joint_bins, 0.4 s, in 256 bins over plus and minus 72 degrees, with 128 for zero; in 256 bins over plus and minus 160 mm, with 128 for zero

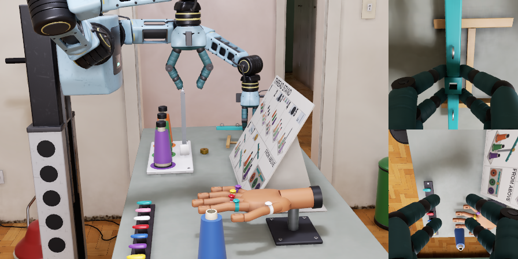R joints 30 114 -14 116 117 -96 19, 339 -419 309, 0 0 -100, 100 -2 0, 32, tips 18 -24 131, 19 24 131, -19 24 131, -19 -24 131. L joints 92 12 -117 62 -75 67 -54, 562 79 52, 0 0 -100, -19 -98 0, 10, tips 19 13 130, 19 -13 131, -19 -13 131, -19 13 130. Torso joints 675. Base. Camera 307 -1563 510, 3 96 -27, 100 -4 -3

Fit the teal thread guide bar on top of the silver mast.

128 128 128 128 128 128 128 73 128 128 128 128 128 128 128 128 128 128 128 128 144 134 135 152 131 138 109 0 128 128 128 128 128 128 128 128 128 128 128 128 128 128 128 128
